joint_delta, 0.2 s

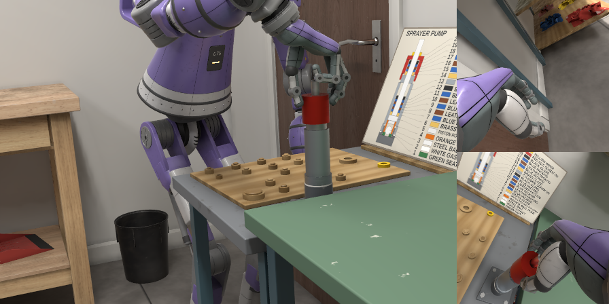R joints 98 33 -47 46 88 -83 -60, 649 -247 974, 0 0 -100, 42 91 0, 43, tips 14 17 125, 24 75 126, 6 75 126, -10 40 66. L joints 17 30 -59 47 -91 -26 151, 197 276 435, 0 0 -100, -100 1 0, 34, tips 15 -22 124, 21 -72 125, 4 -71 126, -12 -72 122. Torso joints 430. Base. Camera 1365 -990 1121, -78 59 -22, 62 78 -7

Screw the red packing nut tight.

R454554503638452572698484t502512498i499495499m500494498r500500498 L499500501501501500499501t500500500i500501500m500500500r500500500 B500500500
